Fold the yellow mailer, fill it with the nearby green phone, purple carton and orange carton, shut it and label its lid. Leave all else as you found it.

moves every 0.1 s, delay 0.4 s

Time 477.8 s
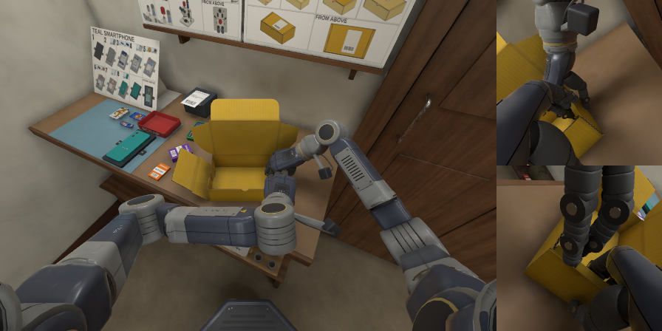C550 R526641352500600507400500500004t514541621i519560623m504560623r487561619l472563609e587610286 L523627322506597524477525406096t515512623i521394624m504394625r488393621l472396602e441608298 E500550

L497526503m498509504
Lm497515506
Lm497518507
Li499503501m497521508
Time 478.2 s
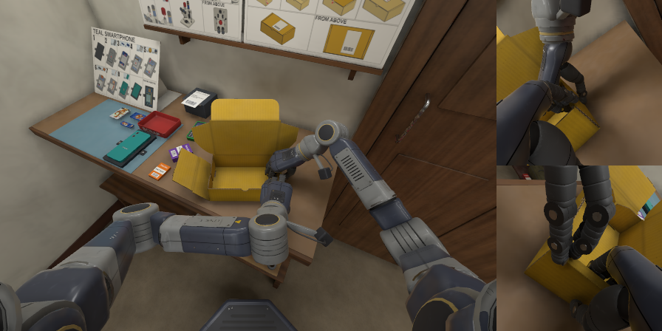C550 R526641353500600508400500500003t513541621i519560623m504560623r487560619l472563609e587610287 L522631323508595529476530408096t515512623i521394624m506384621r488393621l472396602e437611296 E500550

Lm497524508
Li499503501m497527508
Li499503501m497530508
Li499503501m498532508
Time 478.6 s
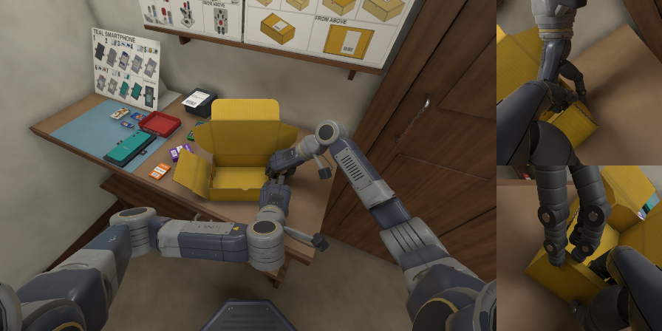C550 R526641353500600508400500500003t513542621i519560623m504560623r487560619l472563609e587610287 L522632323509594532476533409096t515512623i522392623m505380620r488393621l472396602e437612295 E500550

Lm498534508
Lm498536507
hold
Li499501500m498536506
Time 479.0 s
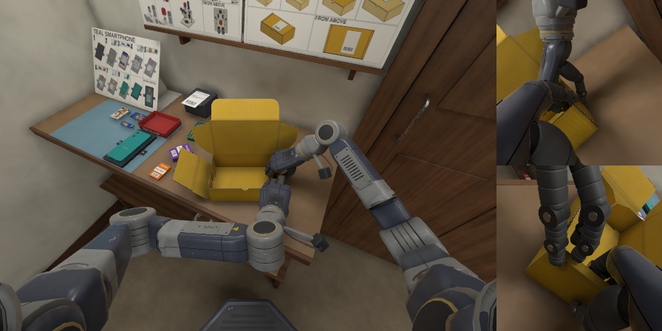C550 R526641353500600508400500500003t513542621i519560623m504560623r487560619l472563609e587610287 L522632323509594532476534409096t515512623i521394624m505382621r488393621l472396602e437612295 E500550

Rt503522490i501483492m500491496 Lm498536505
Li499500500m498537505
Lm498537504
Li499500499m498538504
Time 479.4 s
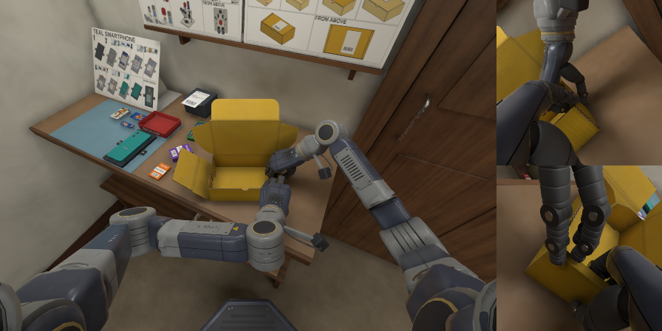C550 R526641353500600508400500500003t513542621i519560623m504560623r487560619l472563609e587610287 L522631324509594533476534409096t515512623i521395625m505384623r488393621l472396602e437612295 E500550

hold
Lm498538503
Rt502517493i500487495m501493497r501495498 L497522500i500501501m497538503
Rt501510497i500491497m501495498r501497499 L497523500i500502502m497539503e497500499
R500504499t501506498i500494498m501497499r501499500 L496524500i501499501
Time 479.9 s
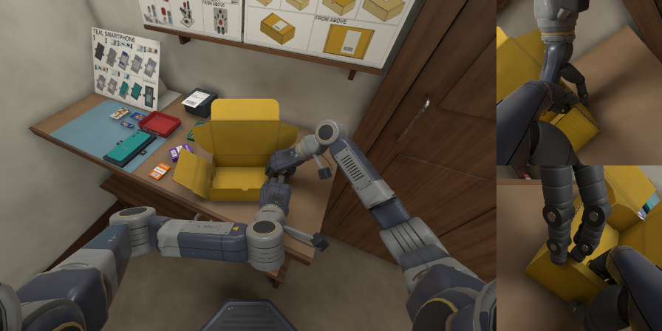C550 R526641353500600508400500500003t514541621i521560623m504560623r487560619l472563609e587610287 L522631324509594533476534409096t515512623i521396624m505385623r488393621l472396602e437612295 E500550

Rt501504499i500496499r501500500 L496525500
Rt501503499i500497499m500498499r500501500 Lm498539502
Rt501504499i500496499m500497499l500498500 L496526500i500498499m498540502
Rt502504499i500497499r499501501 L496526500
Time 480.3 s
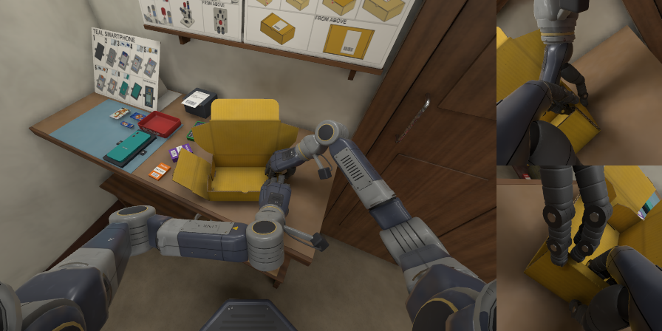C550 R526642353500600508400500500005t514540622i521560623m505560623r488561619l472563609e587610287 L522632324510594533476535409096t515512623i521396625m504386623r488393621l472396602e436611296 E500550

Rt501503500m500498500r500503502
Ri500498500
Rt501503500r500501501 Li499497499
Rl501499500 Lm497541503
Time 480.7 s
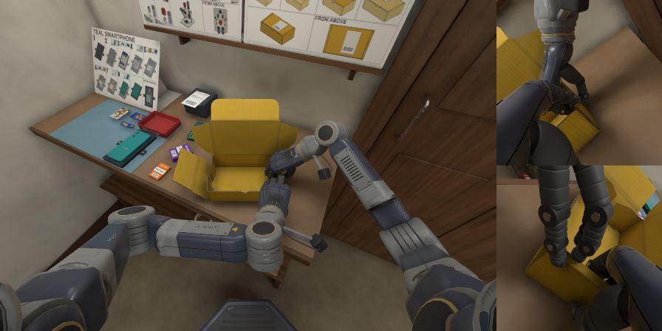C550 R526642353500600508400500500006t514539622i521560624m505560623r488562620l472562609e587610287 L522632324510593534476535410096t515512623i521396625m505385622r488393621l472396602e436611295 E500550

Ri500497499m500497499r500499500l501498500 Li499497499
L496524499
Rr500499500 L496507500m497541503
Rt502504499l499500500 L496486500487498504500t500494501i500503501m497534504r500503500l500502501
Rm500498500r500499500 L487476502488501503500t500484502i500512502m499522502r500511500l501508504e493488509
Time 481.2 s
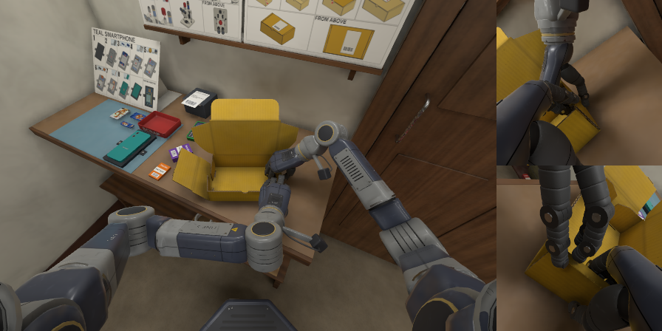C550 R526642353500600508400500500006t514539623i521560624m505560624r487564622l472561609e587610287 L522632324510593534476536410096t515512623i521394624m505385622r488393621l472396602e436611295 E500550

Rt500504499 L475470506493506502500t500484501i500513502m502497499r500512500l501508504e473486505
Rr500499500l501500500 L463477510495510502500t500487500i500513500m502493499r500512500e454489494
L457484514496512502500t500490500i500510500r500512500l500506503e444491483
Ri500498500r500499500 L454486516496513502500t500496500i500511500m501498500r500511500l500507503e443490477
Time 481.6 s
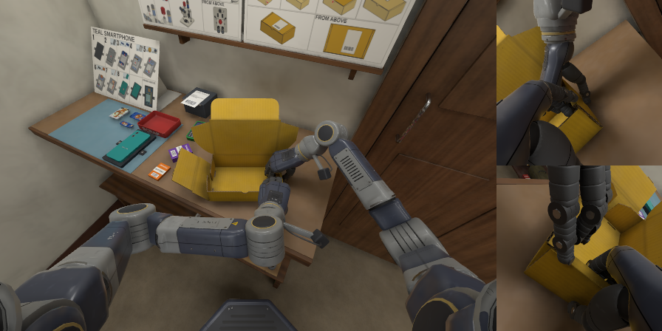C550 R525642351500600507400500500006t515538623i521559624m505560624r487563622l472560609e587610285 L520627323507596526475527407088t515509624i521395624m502416626r487396621l472397603e436608297 E500550

Rt501505498 L454487515496513502500t500496500i500505500r500505500l500508502e446488474
Rr500499500 L456488515497513501500i500504500r500503500l500507501e452487471
Rm500498499 L457489515498514501500t500493500m500504500e458487469
Ri500497499r500499500 L457491515500514501500t500499500m500502500e465489469
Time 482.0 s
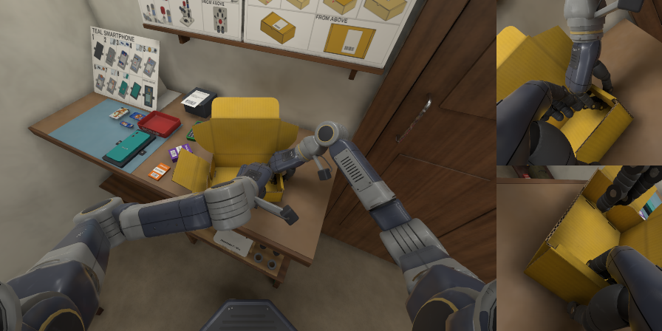C550 R526642351500600507400500500006t514538624i521559624m504559624r488562622l473560609e587610285 L503618328507598519460520411066t515491624i521412626m504409625r488412621l472406608e414604291 E500550

L459492513502515500500m500505500l500501500
Rt500505499r500499500 L461495512503516500500m500505500
L463497511504516500500m500505500
Rm500498500 L465498511505516499500t500491500i500505500m500501500
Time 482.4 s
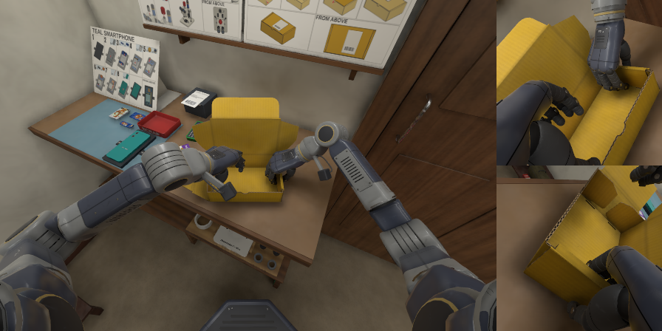C550 R526642351500600507400500500006t515538623i521559624m504559624r488561621l473560609e587610285 L483613335509599514441516421057t515487624i521417626m504411625r488417621l472415609e395598278 E500550

Rr500499500 L465498511506517499500t500501500i501500500m500502500
L465498511506517499500t500502500i500499500
L465499511506517498500
L463502509506514497500e500502496
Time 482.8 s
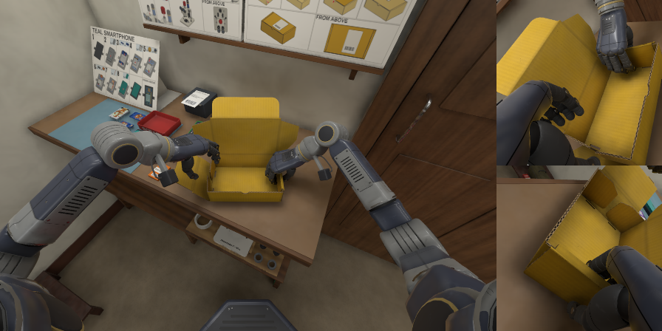C550 R526642351500600507400500500006t514538624i522559624m504559624r488560622l473560609e587610285 L465610341513598516425520438056t515488624i521418626m504416625r488417621l472415609e388597266 E500550

L460506506506510496500e500503494
L456510503505506495500e502507491
L455515501504503494500e503509491
L473522499503501494500
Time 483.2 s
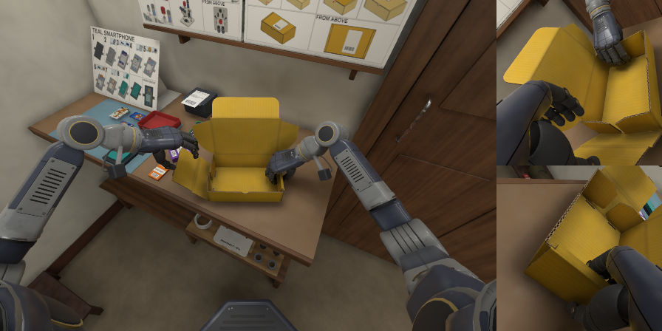C550 R526642351500600507400500500006t514538624i522559624m504559625r487560622l473560609e587610285 L449609347521595521412528461055t515488624i521418626m504417625r488417621l472415609e387598262 E500550

L499529499502501495500
L513534499501501497500
L515534499501501497500
L510522499501500498500
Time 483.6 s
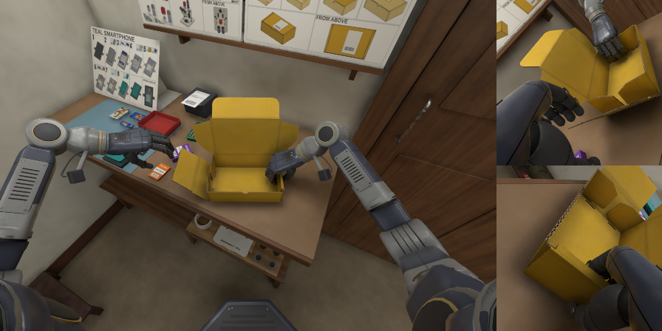C550 R526642351500600507400500500006t514538624i522559624m504559625r487560622l473560609e587610285 L430615349532591526413539470056t515488624i521418626m504418625r488417621l472415609e389603257 E500550

Rt501506498r500498499
Le497496502
hold
hold
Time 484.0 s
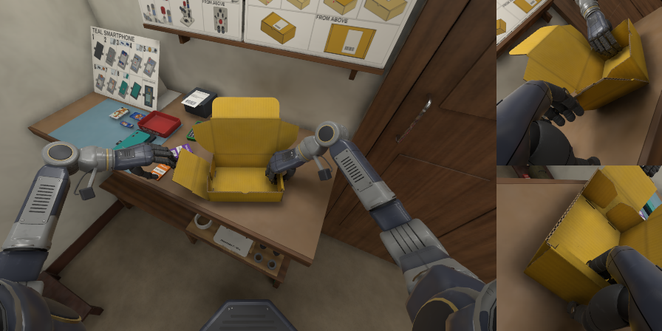C550 R526642351500600507400500500006t514538624i522559624m504559625r487560622l473560609e587610285 L434629349538588527415545472056t515488624i521418626m504418625r488417621l472415609e395611255 E500550

L502500499
hold
hold
L502499498
